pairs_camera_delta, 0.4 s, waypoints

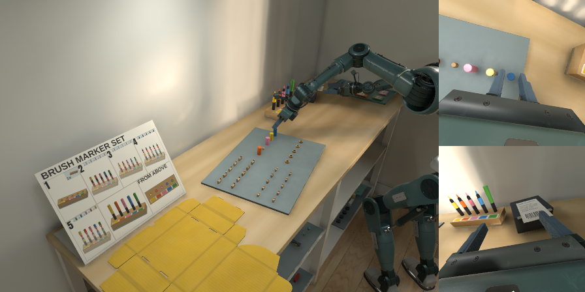R 616 -328 1822, -87 -8 48, 46 -47 75, 110. L 272 -101 1532, -43 61 67, 49 -46 74, 30. Base. Camera 795, 0 -85 -53

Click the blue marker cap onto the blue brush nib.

R: position x=+0 y=+0 z=+0 rotation rx=+0.0 ry=-0.4 rz=-0.2 | L: position x=+0 y=+25 z=+16 rotation rx=-0.3 ry=-0.2 rz=-0.1 | base forward=+0 left=+0 turn_left=+0.0
